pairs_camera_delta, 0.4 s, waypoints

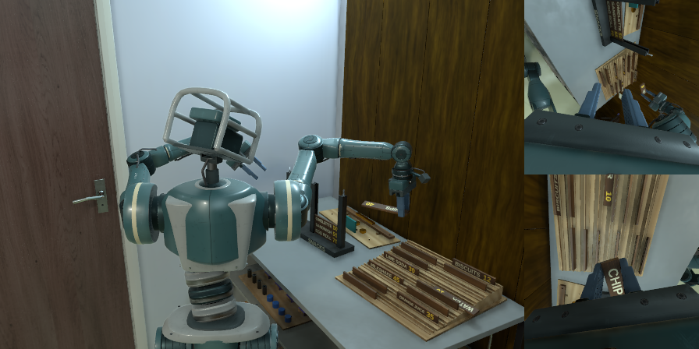R 479 125 1575, 10 96 27, -63 27 -72, 28. L -10 -8 1758, 73 67 12, 68 -71 -19, 36. Base. Camera 918, -1 -95 -32

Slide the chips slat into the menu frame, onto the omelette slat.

R: position x=-95 y=-76 z=+73 rotation rx=-4.5 ry=-9.7 rz=+0.6 grip=-27 | L: position x=+51 y=-6 z=+13 rotation rx=-2.4 ry=+7.2 rz=-19.5 | base forward=+0 left=+0 turn_left=+0.0
